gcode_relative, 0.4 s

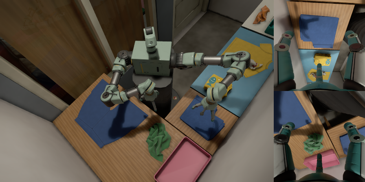R 314 24 1033, 0 0 -100, 0 100 0, 142, tips 0 -79 147, 68 40 147, -68 40 147. L 356 404 1082, 0 0 -100, 0 -100 0, 142, tips 0 82 147, 71 -41 147, -71 -41 147. Base. Camera 804 192 2204, -42 -22 -88, -18 97 -16

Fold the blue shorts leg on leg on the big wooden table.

T1 G91 G1 X32.2 Y-41.2 Z-10.6 A0.0 B0.0 C-3.0 S109.8
T1 M100 (thumb) 0.0 8.4 0.2
T1 M100 (index) -10.6 -6.5 0.3
T1 M100 (middle) 10.7 -6.5 0.3
